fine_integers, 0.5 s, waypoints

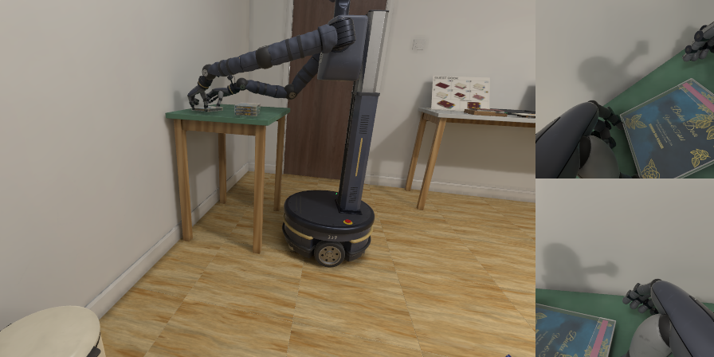R 747 -139 812, 47 36 -81, 85 -43 30, 78, tips 10 0 124, 21 93 125, 4 94 125, -12 94 121, -27 94 108. L 760 27 799, -4 -20 -98, -96 29 -2, 44, tips 12 -6 124, 15 -88 125, 6 -44 75, -10 -40 66, -21 -39 60. Base. Camera 249 1516 956, 8 -94 -34, -99 -9 4
74671,-13927,81250,-24483,-16539,-9662,7812,975,24,12387,2101,9315,12544,395,9356,12529,-1231,9378,12144,-2745,9363,10757,76023,2725,79948,17750,-23994,2062,4430,1242,-644,12387,1474,-8795,12490,647,-4353,7460,-990,-4049,6578,-2114,-3866,5973,0,0,0

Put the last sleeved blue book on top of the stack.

74767,-13362,83950,-24454,-16396,-9907,7893,2975,-16,12420,2100,9330,12575,392,9406,12538,-1233,9362,12145,-2766,9565,10680,75799,2066,82567,17647,-24012,2168,4312,2397,-733,12483,1774,-8595,12590,648,-4350,7372,-995,-4052,6597,-2089,-3892,5926,2,0,3
